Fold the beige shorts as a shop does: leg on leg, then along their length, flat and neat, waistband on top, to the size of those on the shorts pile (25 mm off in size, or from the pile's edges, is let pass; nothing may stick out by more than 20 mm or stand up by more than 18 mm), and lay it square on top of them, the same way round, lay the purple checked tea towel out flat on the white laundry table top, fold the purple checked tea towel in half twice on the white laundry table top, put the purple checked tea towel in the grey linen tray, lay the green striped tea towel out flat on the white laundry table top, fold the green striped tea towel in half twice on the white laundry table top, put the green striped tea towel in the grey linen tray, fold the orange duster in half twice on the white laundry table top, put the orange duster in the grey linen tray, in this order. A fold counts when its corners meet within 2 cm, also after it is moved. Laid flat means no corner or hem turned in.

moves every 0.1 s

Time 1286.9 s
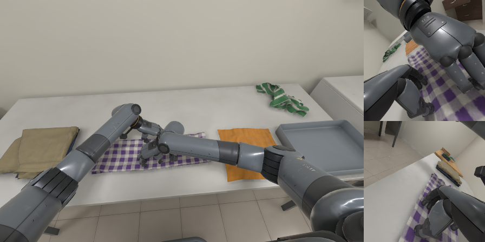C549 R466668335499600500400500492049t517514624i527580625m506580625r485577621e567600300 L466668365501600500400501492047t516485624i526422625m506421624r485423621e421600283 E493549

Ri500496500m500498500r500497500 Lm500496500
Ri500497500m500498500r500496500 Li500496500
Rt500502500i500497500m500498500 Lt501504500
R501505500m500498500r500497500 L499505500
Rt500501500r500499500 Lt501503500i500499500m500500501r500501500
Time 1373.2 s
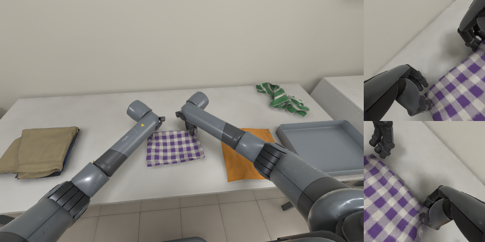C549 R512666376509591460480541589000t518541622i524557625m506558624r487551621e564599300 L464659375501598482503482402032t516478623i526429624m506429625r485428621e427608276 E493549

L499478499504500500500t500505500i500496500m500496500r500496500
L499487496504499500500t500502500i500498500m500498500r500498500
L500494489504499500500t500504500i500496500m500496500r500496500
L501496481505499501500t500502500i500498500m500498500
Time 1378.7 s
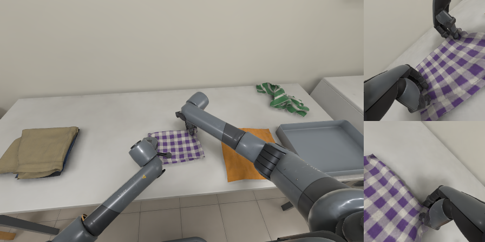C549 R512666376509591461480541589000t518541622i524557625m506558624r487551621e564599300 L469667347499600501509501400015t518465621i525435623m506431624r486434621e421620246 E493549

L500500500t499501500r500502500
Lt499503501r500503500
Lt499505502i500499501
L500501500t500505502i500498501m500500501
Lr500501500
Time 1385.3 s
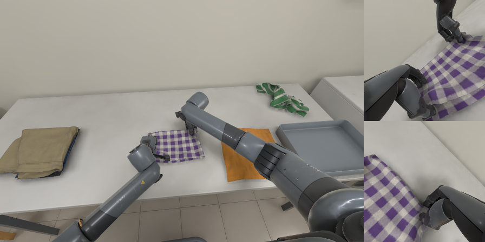C549 R512666376509591461480540589000t518541622i524557625m506558624r487551621e564599300 L468666351499599514508514401057t517491624i527417624m506417624r484416621e420620244 E493549

L499500506500500501500
L499500506
L500500505t501499499
L500500505
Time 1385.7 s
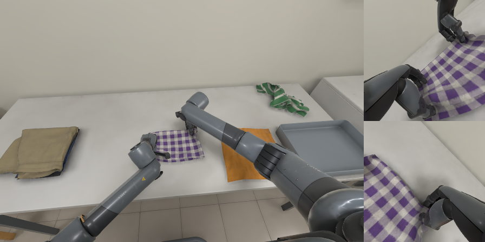C549 R512666376509591461480541589000t518541622i524557625m506558624r487551621e564599300 L467666353498599514508514401057t517490624i527417624m506417624r484416621e420620246 E493549

L499500505
L499500506t500499500
L500500505
L500500503
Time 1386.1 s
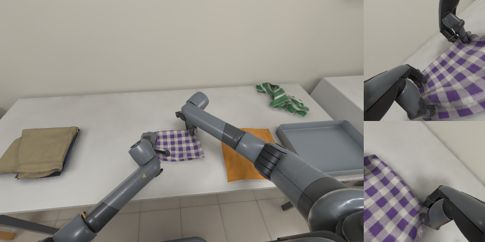C549 R512666376509591461480541589000t518541622i524557625m506558624r487551621e564599300 L467666355498599514508514401056t517490623i527417624m506417624r484416621e421620248 E493549

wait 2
Lt499500500
hold
L500499500t499501500
L500498501
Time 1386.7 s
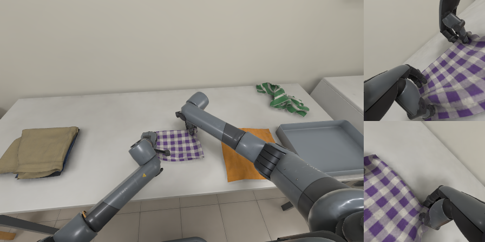C549 R512666376509591461480541589000t518541622i524557625m506558624r487551621e564599300 L467665356498599514508514401056t516490623i527417624m506417624r484416621e421620248 E493549

L499497502t500501500
L499497502500500499500
L500497501
L500498501
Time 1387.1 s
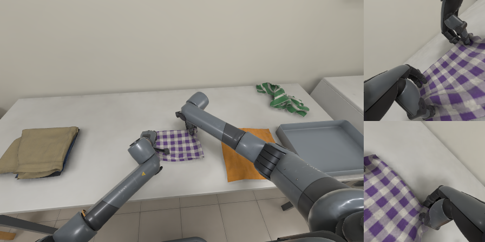C549 R512666376509591461480541589000t518541622i524557625m506558624r487551621e564599300 L467664356499599514508514401057t516490623i527417624m506417624r484416621e421620249 E493549

L500498502
L500498502
L500498502
L500498502
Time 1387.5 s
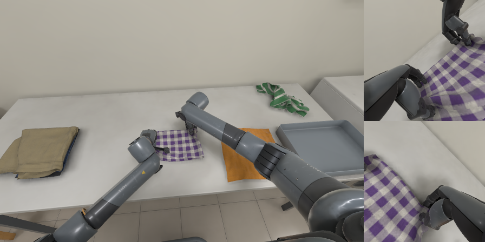C549 R512666376509591461480541589000t518541622i524557625m506558624r487551621e564599300 L467664357499599514508514401057t516490623i527417624m506417624r484416621e421619249 E493549

hold
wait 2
L500499501
L500498503
L500498504
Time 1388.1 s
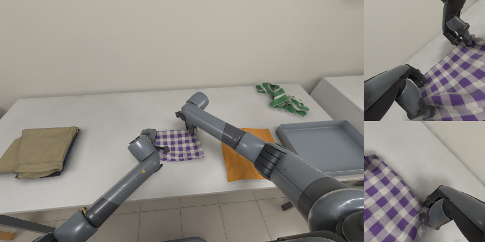C549 R512666376509591461480541589000t518541622i524557625m506558624r487551621e564599300 L467663358499599514508514401057t516490623i527417624m506417624r484416621e421619250 E493549

L500499504
L500499503
L500498503
L499498503500499501500
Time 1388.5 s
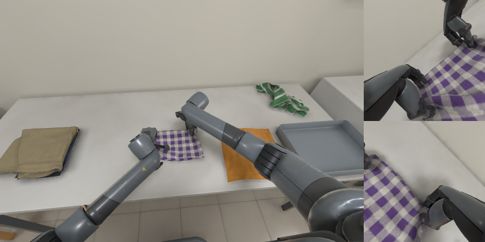C549 R512666376509591461480541589000t518541622i524557625m506558624r487551621e564599300 L467663360499599514508514401057t516490623i527417624m506417624r484416621e421619252 E493549

L499498503
L500499502
hold
L500500500
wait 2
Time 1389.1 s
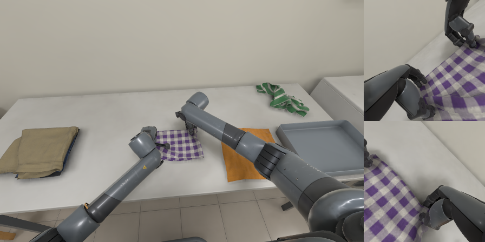C549 R512666376509591461480541589000t518541622i524557625m506558624r487551621e564599300 L467662361498599514509514401057t516490623i527417624m506417624r484416621e422619253 E493549

L500498501
L500497501
L500497501
L500497501
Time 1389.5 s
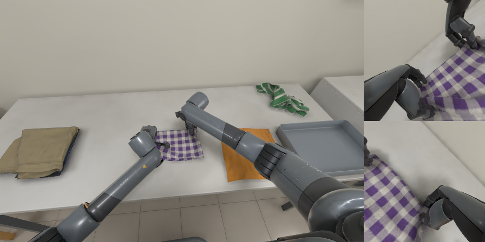C549 R512666376509591461480541589000t518541622i524557625m506558624r487551621e564599300 L467661361498599514509514401057t516490623i527417624m506417624r484416621e422619253 E493549

L500496501499501499500
L500496501e496497503
L499497502500500500500e497498503
L500497502e499499502
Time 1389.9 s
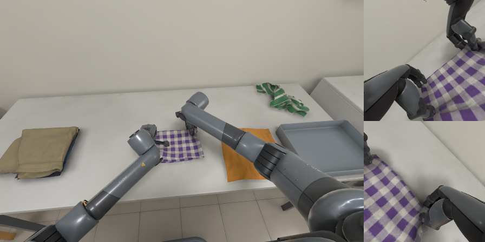C549 R512666376509591461480541589000t518541622i524557625m506558624r487551621e564599300 L467660362499599513508513401057t516490623i527417624m506417624r484416621e421618254 E493549

L500497501
L500496501
hold
hold
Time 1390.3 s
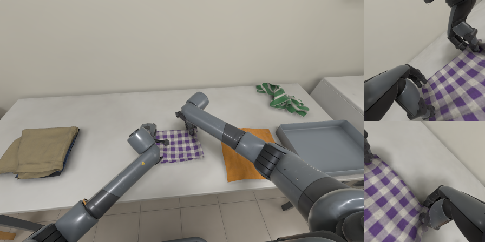C549 R512666376509591461480541589000t518541622i524557625m506558624r487551621e564599300 L467658362499599513508514401057t516490623i527417624m506417624r484416621e421618255 E493549

hold
L498496499501503500500t500499500
L496491497502507500500i500501500r500502500
L493486495503511499500t501495500i500503500m500501500
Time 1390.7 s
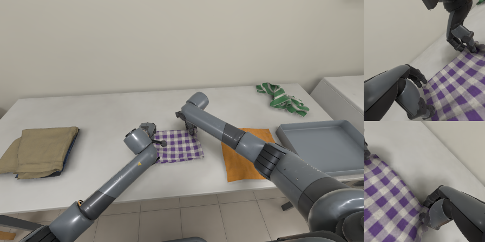C549 R512666376509591460480541589000t518541622i524557625m506558624r487551621e564599300 L465656361500599516501516401056t517490623i527417624m506417624r484417621e418617253 E493549

L490484494504514499500t500497500i500502500m500502500
L489488493504515499500t500497500i500502500m500501500r500501500
L489493493504515499500t500493500i500504500m500503500r500502500
L487497493506515498500t500499500i500501500m500500501
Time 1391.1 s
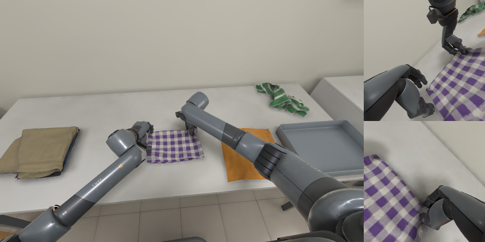C549 R512666376509591460480541589000t518541622i524557625m506558624r487551621e564599300 L462651359505598521482521404050t517486623i527420624m506418624r484419621e407613249 E493549

L485500492506515497500t500496500i500503500m500501500r500502500
L483502490506514496500t500502500i500500501m500502500
L482502490507514496500t500501500i500501500m500503500r500502500
L482504491506514497500t500498500i500502500m500501500
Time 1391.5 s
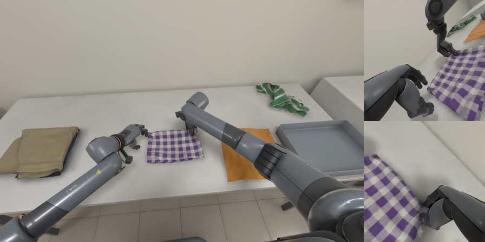C549 R512666376509591460480541589000t518541622i524557625m506558624r487551621e564599300 L455652355515595529463532413047t517484623i526422625m506421624r485421621e395605243 E493549

L482504492506515497500t500499500i500501500m500502500r500502500
L484504492506514496500t500497500i500502500m500501500
L485504493506514496500t500494500i500504500m500503500r500502500
L487505495506514496500t500499500i500501500m500501500
